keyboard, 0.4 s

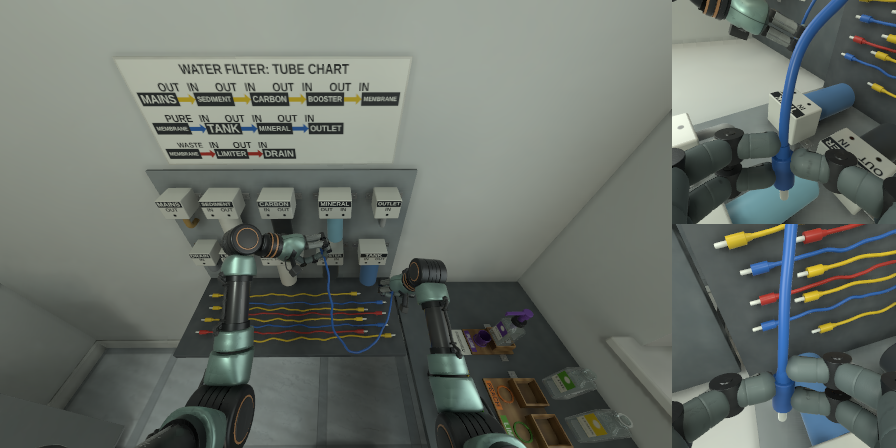R 186 678 421, -18 93 33, -97 -23 12, 6, tips 0 -13 130, 12 9 130, -12 11 131. L -32 485 430, 75 56 35, -58 81 -5, 6, tips 0 12 129, 12 -10 130, -12 -12 131. Base. Head 0 41. Camera 861, 0 66 75, 100 0 0

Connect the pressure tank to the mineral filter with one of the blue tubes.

R> a18 r12 w33 k1 q10 x6 L> d49 r43 w26 i1 e10 l7 x6
